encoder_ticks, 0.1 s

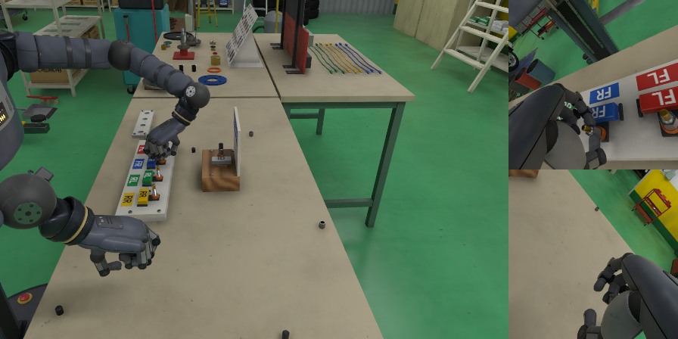R joints 94 107 -97 126 83 -47 6, 399 -419 124, 6 1 -100, 96 26 6, 15, tips 17 26 106, 17 68 108, 7 44 74, -10 40 66, -21 39 59. L joints 81 23 -95 74 121 -96 -114, 464 91 39, -5 -2 -100, 97 25 -6, 3, tips 18 -33 106, 19 -58 108, 6 -45 62, -10 -43 56, -22 -42 51. Torso joints 654. Base. Camera 475 -926 621, 22 82 -52, 97 -24 3
3115,3268,940,3487,2987,1510,2117,15,17,26,106,17,68,108,7,44,74,-10,40,66,-21,39,59,2975,2308,964,2895,3429,952,745,3,18,-33,106,19,-58,108,6,-45,62,-10,-43,56,-22,-42,51,654,0,0,2048

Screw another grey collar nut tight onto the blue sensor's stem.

3115,3268,940,3487,2987,1510,2118,14,17,25,107,18,67,108,7,43,73,-10,40,66,-21,39,59,2971,2322,970,2905,3434,973,778,0,18,-34,106,19,-58,107,6,-45,62,-10,-43,56,-22,-42,51,654,0,0,2048
